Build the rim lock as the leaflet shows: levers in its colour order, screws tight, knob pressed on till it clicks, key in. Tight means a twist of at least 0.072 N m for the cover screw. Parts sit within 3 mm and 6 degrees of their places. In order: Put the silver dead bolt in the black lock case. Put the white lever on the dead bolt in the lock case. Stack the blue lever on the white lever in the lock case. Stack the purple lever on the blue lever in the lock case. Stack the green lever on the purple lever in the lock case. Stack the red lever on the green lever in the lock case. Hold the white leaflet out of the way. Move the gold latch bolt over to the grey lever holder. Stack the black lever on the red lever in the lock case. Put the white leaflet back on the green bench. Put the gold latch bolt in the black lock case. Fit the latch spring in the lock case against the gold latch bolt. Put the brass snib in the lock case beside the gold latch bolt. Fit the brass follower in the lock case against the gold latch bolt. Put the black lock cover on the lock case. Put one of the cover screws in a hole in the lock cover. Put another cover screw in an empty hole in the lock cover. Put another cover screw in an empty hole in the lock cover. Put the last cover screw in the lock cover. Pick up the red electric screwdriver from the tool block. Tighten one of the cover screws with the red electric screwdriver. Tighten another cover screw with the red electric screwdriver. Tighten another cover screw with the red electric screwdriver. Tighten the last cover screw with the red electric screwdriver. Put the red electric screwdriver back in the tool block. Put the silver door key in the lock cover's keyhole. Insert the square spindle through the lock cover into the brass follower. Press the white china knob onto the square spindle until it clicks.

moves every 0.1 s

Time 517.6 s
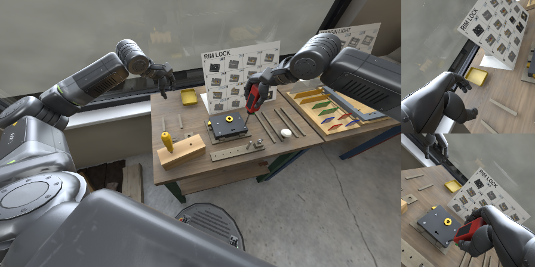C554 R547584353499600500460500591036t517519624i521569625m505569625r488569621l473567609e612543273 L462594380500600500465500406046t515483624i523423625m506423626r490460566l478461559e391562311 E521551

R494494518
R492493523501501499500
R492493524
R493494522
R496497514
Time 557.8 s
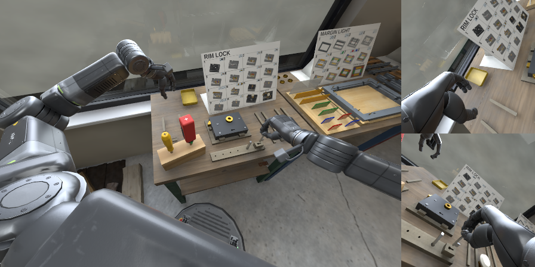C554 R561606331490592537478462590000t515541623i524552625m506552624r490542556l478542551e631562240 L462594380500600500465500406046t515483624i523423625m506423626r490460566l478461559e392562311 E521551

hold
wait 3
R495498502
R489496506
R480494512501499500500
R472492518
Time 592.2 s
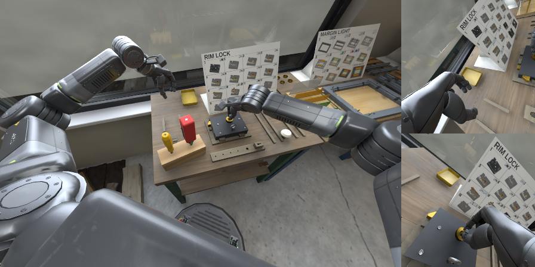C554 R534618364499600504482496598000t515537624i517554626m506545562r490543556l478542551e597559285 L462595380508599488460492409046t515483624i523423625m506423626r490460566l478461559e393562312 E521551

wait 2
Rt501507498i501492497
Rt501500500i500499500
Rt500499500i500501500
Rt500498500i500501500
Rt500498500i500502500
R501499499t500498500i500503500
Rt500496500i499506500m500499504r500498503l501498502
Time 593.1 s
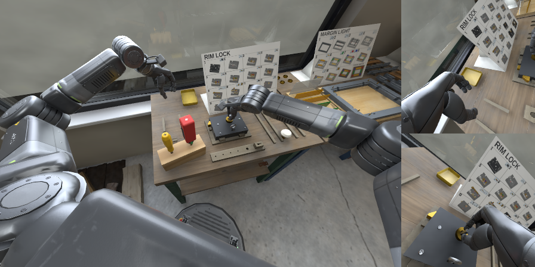C554 R534618364499600504482496598003t515534624i517558626m506545562r490543556l478542551e597560284 L462595380508599488460492409046t515483624i523423625m506423626r490460566l478461559e393562311 E521551

Rt500498500r500497504l500499503
Rm500499508r500498506l501498506
Ri499501499m500500505r500500504l500499504
Rm500500503r500500503
Rm500500502r500500502l500500502
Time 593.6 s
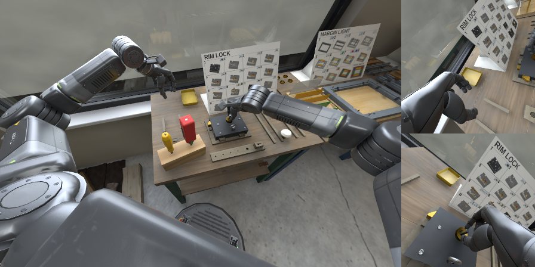C554 R534618364499600504482496598007t515532624i516562625m506544571r490540563l478540557e597560284 L462595380508599488460492409046t515483624i523423625m506423626r490460566l478461559e393562311 E521551

Rm500500502r500500502
Rm500500502r500500502
Rm500500502r500500502l500500501
Rm500500502
R500497499
R500494498
R500490498l501499501
R501485498
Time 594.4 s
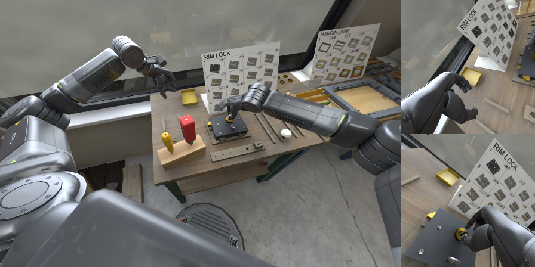C554 R534616364499600504482496598007t515532624i516563625m507544574r490540566l478539559e597559284 L462595380508599488460492409046t515483624i523423625m506423626r490460566l478461559e393562311 E521551

R501482498499500500500
R501481498498500499500
R500484499498500499500
R500489499498500500500
R500493499498500500500
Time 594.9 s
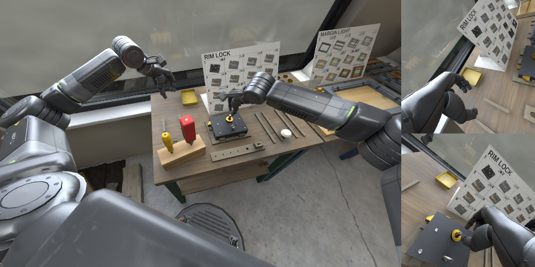C554 R534608364500600501482499598007t515532624i516563625m507544574r490540566l479539560e597555285 L462595380508599488460492409046t515483624i523423625m506423626r490460566l478461559e393562311 E521551

hold
hold
hold
E492500
E468500
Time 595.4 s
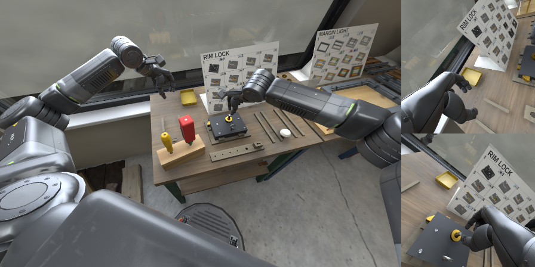C554 R532608364500600500480500598007t515532624i516563625m507544574r490540566l479539560e596554287 L460595380508599488462492408046t515483624i523423625m506423626r490460566l478461559e391562310 E520551

E437500
E411500
E405500
E421500
hold
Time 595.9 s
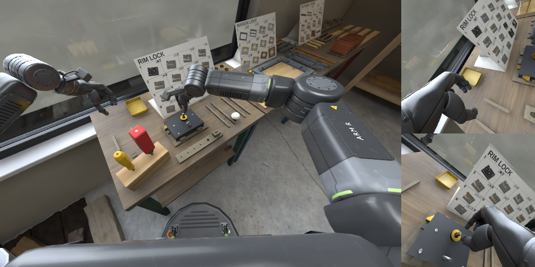C554 R477608365500600500442500582007t515532624i516563625m507544574r490540566l479539560e567554321 L405594351513599492502492400046t515483624i523423625m506423626r490460566l478461559e370562259 E496551

hold
hold
hold
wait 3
Rt500499500i499501500
Rt499492501i500510502m499500508
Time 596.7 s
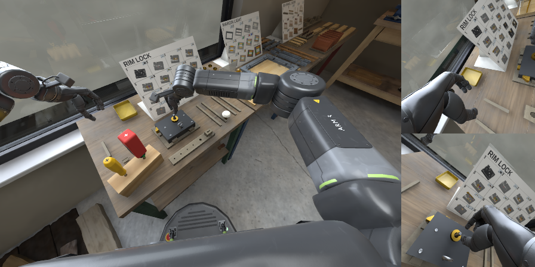C554 R471608364500600500439500579008t515531624i515564625m506544574r490540566l479539560e563554324 L399594346513599493507492401046t515483624i523423625m506423626r490460566l478461559e369562253 E493551

Rt499477503i501524503m498506527
Rt500465500i504532500m498531545
Rt501466497i507528497m498553539
Ri506519497m501552521
Ri504510498m503530504
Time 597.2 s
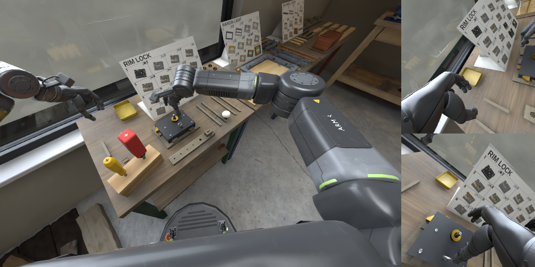C554 R471608364500600500439500579096t515490624i522604625m504598626r490540566l479539560e563554324 L399594346513599493507492401046t515483624i523423625m506423626r490460566l478461559e369562253 E493551

Rm502514499
hold
R503499499t500506501i500494501m501497500
R508500501t500512501i500489501m500489500
R514501502t500515501i500488501m500487501
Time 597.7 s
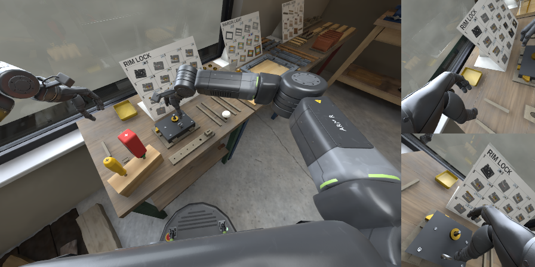C554 R472608365500600500439500579085t515498624i523597625m506597625r490540566l479539560e564554324 L400594346513599493507492401046t515483624i523423625m506423626r490460566l478461559e369562253 E493551

R526501504500499500500t500512500i501488500m500488500
R537502507t500502500i500499500m500498500e532499495
R548503510500499501500t500507500i500496500m500496500r500500499l500501499e538499493
R554504511t499503500i500497500m500496500r499500500l500501500e541500490
R557505511500498500500m500495500e544502486
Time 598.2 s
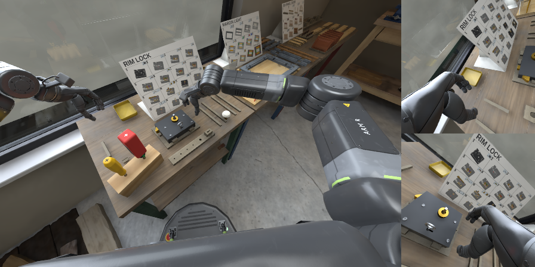C554 R494610369499600500437499578065t515508625i524588626m506587625r490540566l479540559e580554320 L399594346513599493507492401046t515483624i523423625m506423626r490460566l478461559e369562253 E493551

R556505510t500501500i500501500m500499500e540501485
R556505511t500507500i500498500m500498500r500500499l500500499
R557505511500499500500t501500500i500499500m500499500r501500500l500499500
R555504511500498500500t500503500i500498500m500497500
R553505510t500497500m501500500
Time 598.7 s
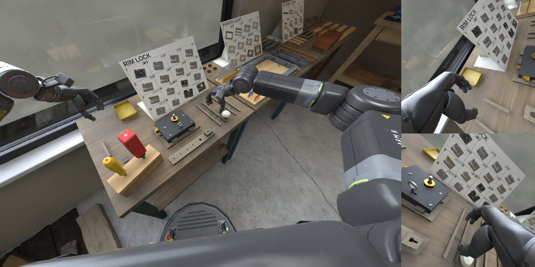C554 R522613375500600501435499576060t515511625i524586626m506585625r490540566l478539560e600555311 L399594346513599493507492401046t515483624i523423625m506423626r490460566l478461559e369562253 E493551

R547508509500499500500m500501500e522501485
R537511507m500501500
R523512504
R512513502t500499500
R505511500
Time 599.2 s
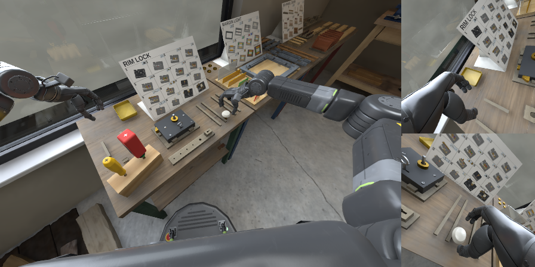C554 R536619378499600500435499576062t515509625i524586626m506586625r490540566l478539560e607557306 L399594346513599493507492401046t515483624i523423625m506423626r490460566l478461559e369562253 E493551

R501507500
hold
R500500499
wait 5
R500500499500499500500
R500502498
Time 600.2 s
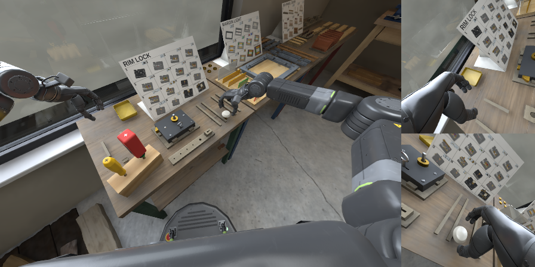C554 R536621378500600500434499575063t515508625i524586626m506586625r490540566l478539560e607558306 L399594346513599493507492401046t515483624i523423625m506423626r490460566l478461559e369562253 E493551

R500505498
R500508498499500500500
R500511498
R500512498
R500510499
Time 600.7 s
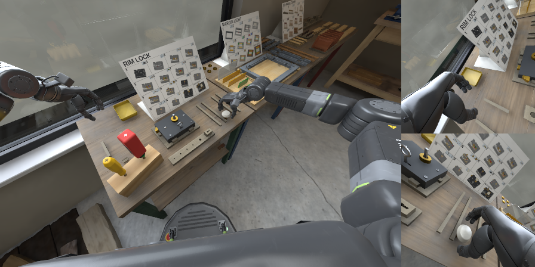C554 R536626378500600499434500575063t515508625i524586626m506586625r490540566l478539560e606561306 L399594346513599493507492401046t515483624i523423625m506423626r490460566l478461559e369562253 E493551

R500507500
hold
hold
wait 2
R501499499
Rt500504500i500496500m500495500
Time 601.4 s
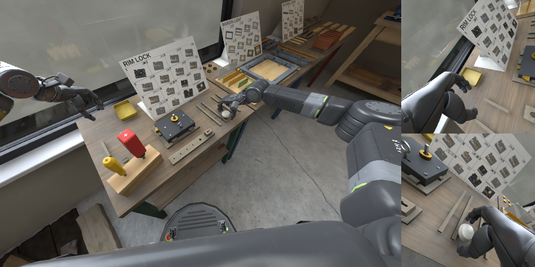C554 R536628378500600499434500575062t515508625i524586626m506585625r490540566l478539560e606562306 L399594346513599493507492401046t515483624i523423625m506423626r490460566l478461559e369562253 E493551

hold
Rt500504500i500496500m500495500
Rt500504500i500495500m500495500
Rt500504500m500495500
Rt500504500i500495500m500495500
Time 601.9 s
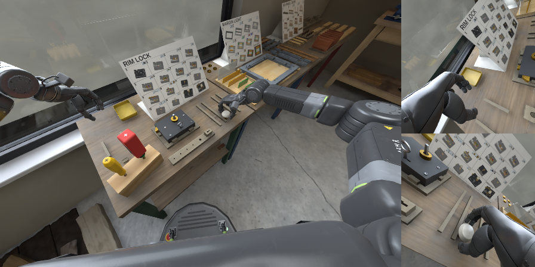C554 R536628378500600499434500575048t515515625i524578626m506577625r490540566l478539560e606562306 L399594346513599493507492401046t515483624i523423625m506423626r490460566l478461559e369562253 E493551

Rt500504500i500495500m500495500
Rt500504500i500494500m500495500
Rt500499500i500494500m500500499
Ri500497500
Rt501514497i499494498m500493498r500500499l501501499
